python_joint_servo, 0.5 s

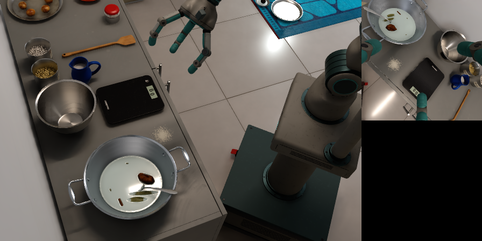R joints -12 -11 15 97 45 57 18, 532 230 359, 29 66 -69, 91 -41 0, 136, tips 0 -83 179, 65 38 179, -65 38 179. Camera 242 1080 1347, 15 -53 -83, -92 -38 8
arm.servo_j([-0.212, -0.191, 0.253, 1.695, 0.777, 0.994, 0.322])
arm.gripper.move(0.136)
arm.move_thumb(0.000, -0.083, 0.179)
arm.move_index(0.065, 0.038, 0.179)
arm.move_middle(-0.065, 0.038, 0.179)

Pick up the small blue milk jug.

arm.servo_j([-0.113, 0.092, 0.264, 1.448, 0.814, 0.996, 0.285])
arm.gripper.move(0.098)
arm.move_thumb(0.000, -0.064, 0.179)
arm.move_index(0.042, 0.024, 0.177)
arm.move_middle(-0.042, 0.024, 0.177)
